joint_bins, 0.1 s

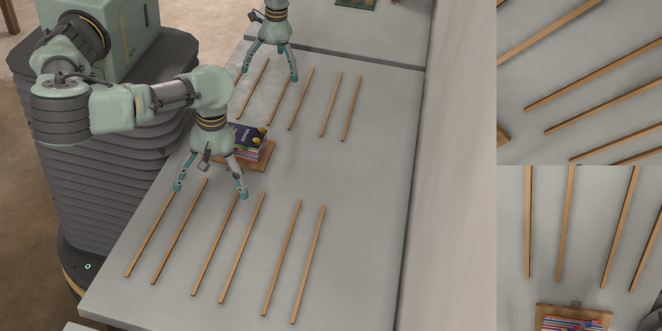R joints 124 57 -125 124 -104 89 55, 399 -288 146, 0 1 -100, -93 36 0, 142, tips 0 -82 147, 71 41 146, -71 41 146. L joints 96 48 -92 125 -121 108 132, 403 207 121, 0 0 -100, 0 100 0, 142, tips 0 83 146, 71 -41 147, -71 -41 147. Torso joints 261. Base. Camera 690 -1065 968, -19 70 -69, 96 29 2

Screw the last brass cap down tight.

128 128 128 128 128 128 128 255 128 128 128 128 128 128 128 128 128 128 128 128 128 128 128 128 255 128 128 128 128 128 128 128 128 128 128 128 128 128
